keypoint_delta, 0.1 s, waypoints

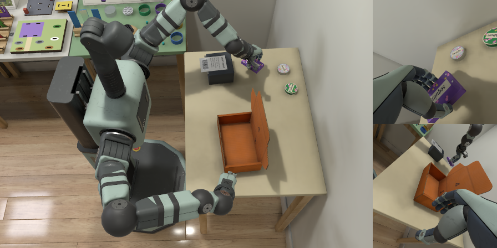R 61 1194 380, 1 100 1, 30 -1 95, 55, tips 13 6 105, 17 73 105, 4 74 106, -10 74 102. L 220 1265 959, 1 100 0, -68 1 -73, 47, tips 13 -10 104, 18 -70 106, 3 -70 105, -10 -70 102. Base. Camera 2155, -5 88 47, 100 5 0

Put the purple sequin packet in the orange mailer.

R500500499498499497503499505t500499499i500500500m500500500r500500500 L500454462502499518498499483t500489499i500508500m500502500r501501500 B500500500
